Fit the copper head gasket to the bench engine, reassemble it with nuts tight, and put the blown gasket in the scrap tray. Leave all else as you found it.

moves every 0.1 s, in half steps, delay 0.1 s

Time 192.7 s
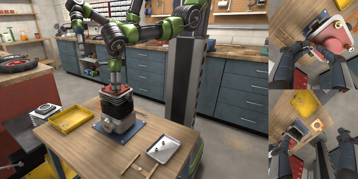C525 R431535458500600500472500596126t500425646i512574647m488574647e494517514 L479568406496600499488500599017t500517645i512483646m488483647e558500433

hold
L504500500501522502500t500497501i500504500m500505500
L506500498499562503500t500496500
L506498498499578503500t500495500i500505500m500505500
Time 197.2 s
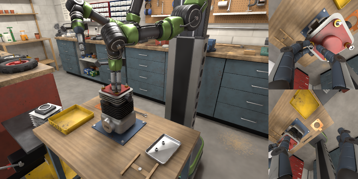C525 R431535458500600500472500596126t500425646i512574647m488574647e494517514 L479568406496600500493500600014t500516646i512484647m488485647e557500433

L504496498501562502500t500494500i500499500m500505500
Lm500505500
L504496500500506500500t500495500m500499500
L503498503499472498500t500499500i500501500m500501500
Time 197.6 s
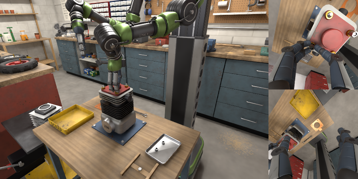C525 R431535458500600500472500596126t500425646i512574647m488574647e494517514 L479568406495600501525500597007t500510646i512485647m488488647e552494430

L502498504499426498500t500495498i500505499m500506498
L499498503499386498500t500491495i500508497m500510496
L498498501501362497500t500494497i500505498m500507497
L498496501502356499500
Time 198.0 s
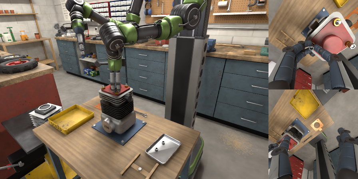C525 R431535458500600500472500596126t500425646i512574647m488574647e494517514 L479568406496600498485501599002t500508645i512489645m488489647e556499432

L499496498502352499500t500493497m500507497
L499496498503352501500t500492496i500503499m500509497
L501496497503352501500t500490495i500504498m500509496
L503496497503354501500t500489495i500505498m500510496
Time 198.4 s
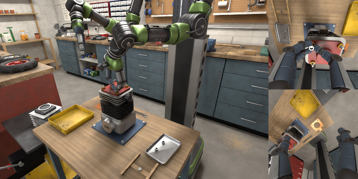C525 R431535458500600500472500596126t500425646i512574647m488574647e494517514 L478568406500600497417501556002t500508645i512489645m488490646e567509439

L506496498503354501500t500488495i500506498m500510496
L506494498503378503500t500488494
L504494500502422504500
hold
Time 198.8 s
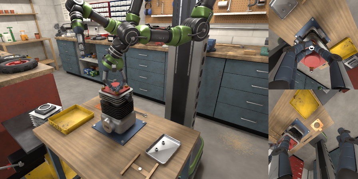C525 R431535458500600500472500596126t500425646i512574647m488574647e494517514 L478568405501600500401501483001t500508645i512490645m488491646e573513445

L505496502498488501500
hold
hold
hold
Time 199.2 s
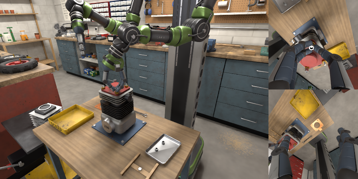C525 R431535458500600500472500596126t500425646i512574647m488574647e494517514 L478567405499600500404499474001t500508645i512490645m488491646e574514447

L505498502499504498500t500491496i500504498m500507497
L505498502499508498500t500497499i500502499m500502499
L505498502499520498500t500501500i500499500m500499500
L506498504499536498500t500502500i500498500m500498500
L506498504499570498500t500503500i500497500m500497500
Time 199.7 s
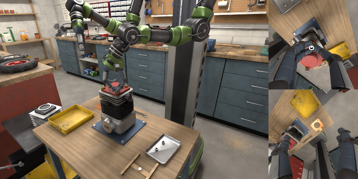C525 R431535458500600500472500596126t500425646i512574647m488574647e494517514 L478567405499600499403499477002t500509645i512489646m488491646e574514446

L504500505497602499500t500504500i500496500m500496500
L502500506497626499500t500507499i500493500m500494500
L502500506496636502500t500507500i500494501m500495500
L504498505497640503500t500504501i500498501
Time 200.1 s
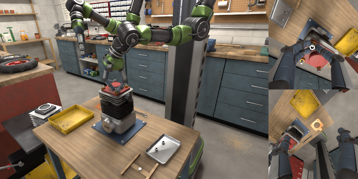C525 R431535458500600500472500596126t500425646i512574647m488574647e494517514 L478568406501600498403501524012t500515645i512484646m488486646e572512443

L505496502499640503500t500501501i500501501
L505496502499640503500
L505496502501632502500i500501500m500499500
L506496504502596504500
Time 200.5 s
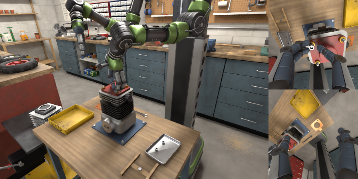C525 R431535458500600500472500596126t500425646i512574647m488574647e494517514 L479568406498600497448501586018t500518646i512482647m488483646e564506436

L506498504503554501500
Lt500502500
Lt500503500
hold
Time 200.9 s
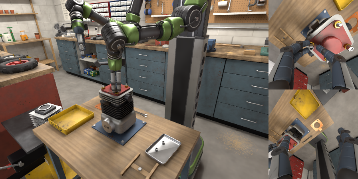C525 R431535458500600500472500596126t500425646i512574647m488574647e494517514 L479568406496600499488500599017t500517645i512483647m488483646e558501433

hold
L504498498498542501500t500497501i500505500m500504500
L506498498499576503500
L506496498501576502500t500496501i500505500m500504501
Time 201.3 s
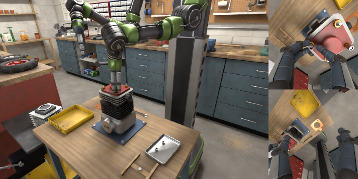C525 R431535458500600500472500596126t500425646i512574647m488574647e494517514 L479568406496600499492500600016t500517645i512483647m488483646e557500433

Lt500495500i500505500m500504500
Lt500494500i500505500m500505500
L503498503500492500500t500494500i500506500m500503500
L503498503500450500500t500497500i500506500m500500499
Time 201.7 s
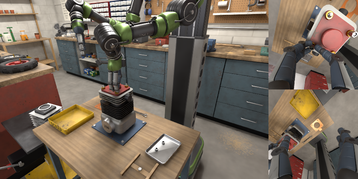C525 R431535458500600500472500596126t500425646i512574647m488574647e494517514 L479568406495600501525500597005t500511646i512489647m488488647e552494430

L502498504499406498500t500497499i500502499m500503499
L499498503499372498500t500492496i500505497m500508497
L499498503501358497500t500487493i500508495m500512495
L500496500504354498500t500486493i500510495m500512495
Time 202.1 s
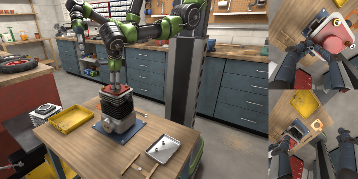C525 R431535458500600500472500596126t500425646i512574647m488574647e494517514 L479568406496600498486501599002t500509646i512492647m488488647e558501433

L499496498504352498500
L501496497504352500500i500510496
L501494497503350501500
L504494498503352503500
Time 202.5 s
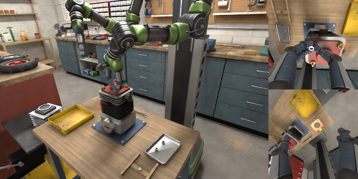C525 R431535458500600500472500596126t500425646i512574647m488574647e494517514 L478568406500600498418501557000t500508645i512492646m488490646e568509440

L506494498502358504500
L504494500502398504500
L505494502500442504500
L503494503
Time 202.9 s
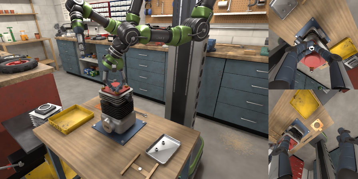C525 R431535458500600500472500596126t500425646i512574647m488574647e494517514 L478568405501600500401501483000t500509645i512493646m488491646e573513446

hold
hold
hold
L503496503499504498500t500493497i500504498m500504498
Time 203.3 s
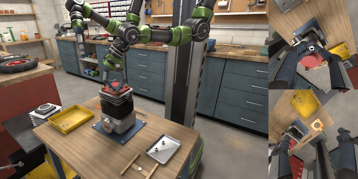C525 R431535458500600500472500596126t500425646i512574647m488574647e494517514 L478567405499600500403499474000t500509645i512493646m488491646e574514447

L504498505499508498500t500501500i500501500m500501500
L504498505499518498500t500501500i500499500m500499500
L504498505500534500500t500502500i500497500m500497500
L502498506499568498500t500503500i500496500m500496500
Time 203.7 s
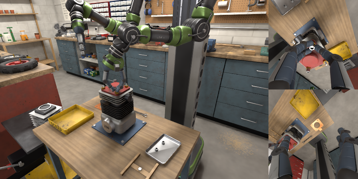C525 R431535458500600500472500596126t500425646i512574647m488574647e494517514 L478567405500600499402500479003t500511646i512492647m488490646e574514446

L502498506497602499500t500507499i500491499m500492500
L502498506498626501500t500508499i500491499m500495500
L502498504499636503500t500505500i500492500
L503498503499640503500i500497500
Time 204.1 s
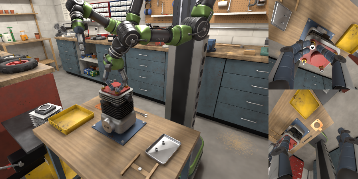C525 R431535458500600500472500596126t500425646i512574647m488574647e494517514 L478568406501600498406501533018t500519645i512483646m488483646e572512443

L503496503497640503500t500500501i500500501
L505496502500640504500t500499500
L506496504500632504500
L506496504502596504500i500501500
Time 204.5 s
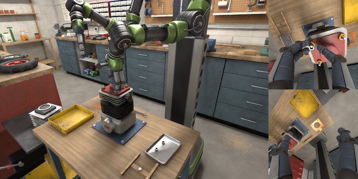C525 R431535458500600500472500596126t500425646i512574647m488574647e494517514 L479568406497600497457501590019t500518645i512482647m488483646e564506436

L506496504503554501500
hold
Lt500502501
Lt500502501
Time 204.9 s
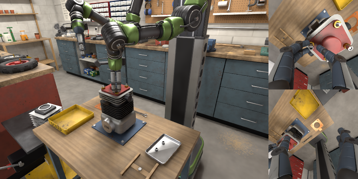C525 R431535458500600500472500596126t500425646i512574647m488574647e494517514 L479567406496600500488500599017t500517645i512482647m488483646e558501433

Lt500503501
L504500500498522501500t500496501i500505500m500504501
L506500498498562501500t500495500
L506500498499580503500t500495500i500505500m500504500
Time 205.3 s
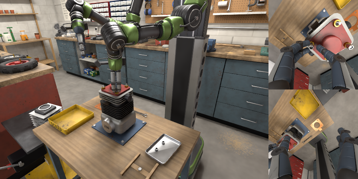C525 R431535458500600500472500596126t500425646i512574647m488574647e494517514 L479567406496600500494500600014t500516646i512484647m488485647e557500433

L504496498501562502500t500494500i500500499m500506500
Lt500494500i500499500m500506500
L503496503500506500500t500494500m500503500
L503498503499472498500t500497499i500502500m500503499
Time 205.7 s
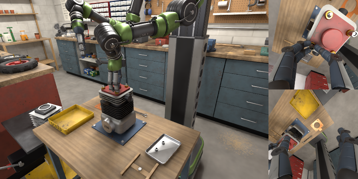C525 R431535458500600500472500596126t500425646i512574647m488574647e494517514 L479567406495600501526500597006t500510646i512485647m488489648e552495430

L502498504499426498500t500494497i500505499m500506497
L499498503499386498500t500492495i500508497m500509495
L498498501501362497500t500494496i500504498m500507496
L498496501502356499500i500502499m500506497
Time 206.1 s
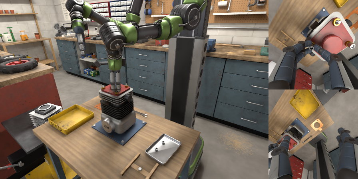C525 R431535458500600500472500596126t500425646i512574647m488574647e494517514 L479568406496600498485501599002t500508645i512489646m488489647e556499432

L499494498504352498500
L499494498503352501500
L501496497503352501500t500493497i500502499m500507497
L501496497503354501500t500492497i500503499
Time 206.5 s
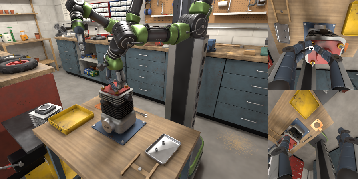C525 R431535458500600500472500596126t500425646i512574647m488574647e494517514 L478567406500600498417501556002t500509645i512489646m488490646e567509439

L503496497503354501500m500507498
L504496498502378504500i500504499
L504498498500422504500
L504498500499464503500
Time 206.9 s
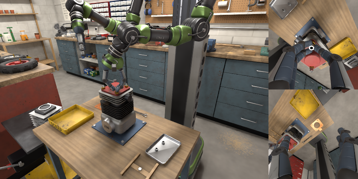C525 R431535458500600500472500596126t500425646i512574647m488574647e494517514 L478567405500600500401500483001t500509645i512489646m488491646e573513445

hold
Lt500495498i500503499m500504498
hold
Lt500496498i500502499m500503498
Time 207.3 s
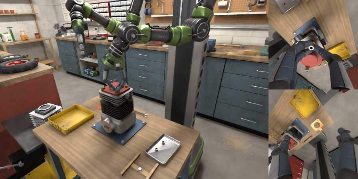C525 R431535458500600500472500596126t500425646i512574647m488574647e494517514 L478567405500600499403499474001t500508645i512489646m488491646e574514447

L505500502500502500500t500499500i500501500m500501500
L505500502500506500500t500501500i500499500m500499500
L505500502500518500500t500502500i500498500m500498500
L503500503499534498500t500502499i500496500m500497500
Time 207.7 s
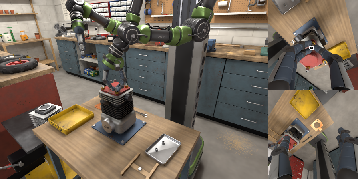C525 R431535458500600500472500596126t500425646i512574647m488574647e494517514 L478567405500600499403500476004t500510645i512488646m488490646e574514447

L503500503497568499500t500503499i500495500m500495500
L502500504497602499500t500507500i500493500m500494500
L502498504498626501500i500496500
L502496504499636503500i500500501
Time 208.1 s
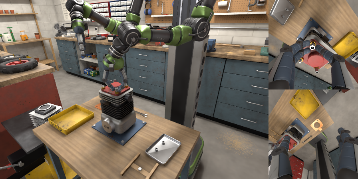C525 R431535458500600500472500596126t500425646i512574647m488574647e494517514 L478568406501600498401501515015t500516645i512482646m488485646e573513445

L503496503499640503500
L503496503499640503500i500501500
L505496502500640504500
L506496504500632504500
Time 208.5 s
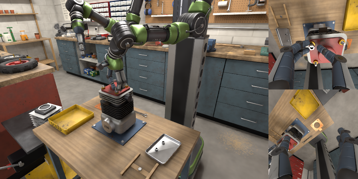C525 R431535458500600500472500596126t500425646i512574647m488574647e494517514 L478567406499600497440501580018t500518645i512483647m488483646e566508438

L506496504502596504500
L506498504501554502500
Lt500501501
hold
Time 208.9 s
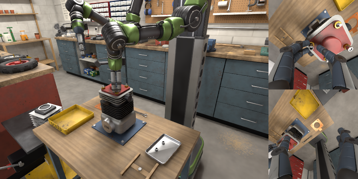C525 R431535458500600500472500596126t500425646i512574647m488574647e494517514 L479567406495600499488500599018t500518645i512482646m488483646e558501433

Lt500502501
hold
L503498501500482500500t500496500i500505500m500504500
L500498500501452497500
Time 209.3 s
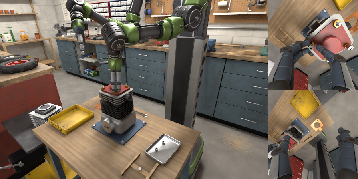C525 R431535458500600500472500596126t500425646i512574647m488574647e494517514 L479567406496600499488500599017t500517645i512483646m488483646e558501433

L500496500501438497500t500495500i500505500m500504500
Lt500495500i500505500m500504500
L503496501500476500500t500495500i500505500m500504500
Lt500495500i500499500m500505500
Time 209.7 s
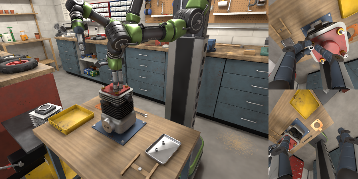C525 R431535458500600500472500596126t500425646i512574647m488574647e494517514 L479567406497600499462500593007t500511645i512487647m488488646e561504435

Lt500495500i500499499m500505500
Lt500501500m500506500
L503498501500486500500t500501500m500506500
L502498499500460500500t500496498i500503499m500503498
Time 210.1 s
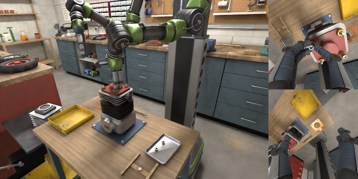C525 R431535458500600500472500596126t500425646i512574647m488574647e494517514 L478567406497600498460501592004t500509646i512486647m488490648e562504435

L502498499500436500500t500492497i500506499m500503498
L500496500500422500500t500490496i500507498m500503497
L499496498500418500500t500493497i500505498
L501496497502416499500t500494498
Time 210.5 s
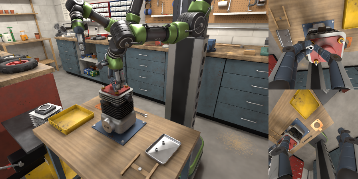C525 R431535458500600500472500596126t500425646i512574647m488574647e494517514 L478567406499600498432501573001t500507645i512487647m488491647e565507437

L501496497503416501500i500505498m500504499
L501496497503416501500
L501496497501416502500
L503498497500416500500
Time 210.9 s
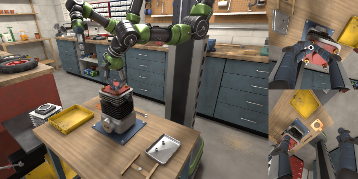C525 R431535458500600500472500596126t500425646i512574647m488574647e494517514 L478566406500600499406500534001t500507645i512487647m488491647e570511441

L504496498501416502500
L506498498503416501500
L506494500501430502500
L506492500500456500500t500493497i500506498m500504498
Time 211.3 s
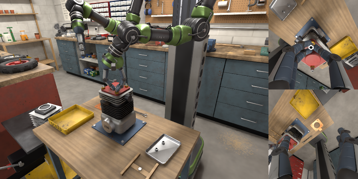C525 R431535458500600500472500596126t500425646i512574647m488574647e494517514 L478566405500600500401500487001t500508646i512487647m488491647e573513445

L505488502500480500500t500492497i500507498m500505498
L505486502t500492496
L504486500t500493497i500506498m500504498
L503490501t500495498m500503499
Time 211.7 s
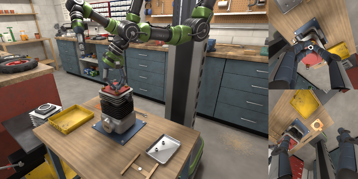C525 R431535458500600500472500596126t500425646i512574647m488574647e494517514 L478565405500600500403500474001t500507645i512487647m488492647e574514447

hold
hold
hold
hold
L520486491500498500500
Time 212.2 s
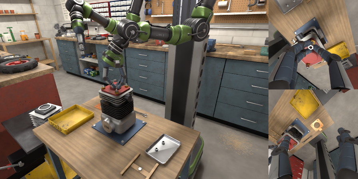C525 R431535458500600500472500596126t500425646i512574647m488574647e494517514 L478564405500600500403500474001t500507645i512487647m488491647e573514446

L540478481500494500500
L570492466500488500500
L590518456500484500500
L602552453500482500500
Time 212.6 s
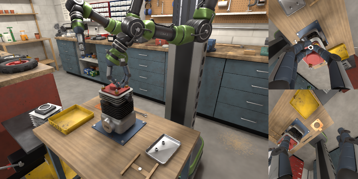C525 R431535458500600500472500596126t500425646i512574647m488574647e494517514 L484562402500600500404500470001t500507645i512487647m488491647e577515447

L599574452500482500500
L594588456500484500500
L588596457500484500500
L586598457498486501500
